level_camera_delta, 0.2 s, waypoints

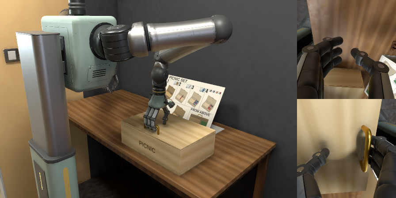R 45 479 1052, -2 100 -4, -72 -4 -69, 69, tips 0 -44 145, 23 43 147, 0 43 147, -23 43 147. L -229 425 1441, 0 100 0, 71 0 70, 16, tips 0 18 145, 23 -16 147, 0 -16 146, -23 -16 146. Base. Camera 1437, 0 32 95, 100 0 0

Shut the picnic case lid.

R498500498500500500498t500500500i500496500m500499500r500500500 L500500500500500500501t500500500i500500500m500500500r500500500 B500500500
